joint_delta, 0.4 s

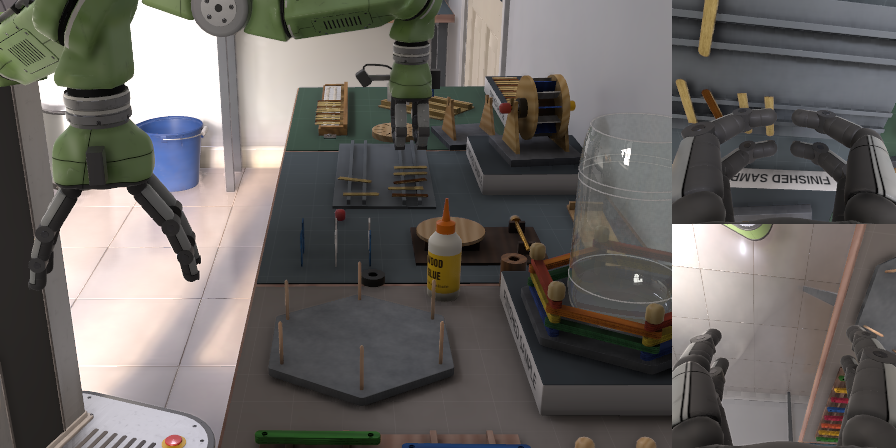R joints 30 -12 84 37 127 139 70, 462 -417 129, 0 0 -100, 89 45 0, 126, tips 18 -74 147, 18 74 147, -18 74 147, -18 -74 147. L joints 12 5 55 39 43 -124 -37, 554 301 43, -1 0 -100, -38 93 0, 13, tips 18 14 131, 18 -15 131, -18 -14 131, -18 15 131. Torso joints 715. Base. Camera 951 -1079 503, -33 86 -39, 93 35 -1

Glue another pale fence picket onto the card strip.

R501499501500500500499500 L480534437486462571479500t500501500i500500500m500500500r500500500 B500500500
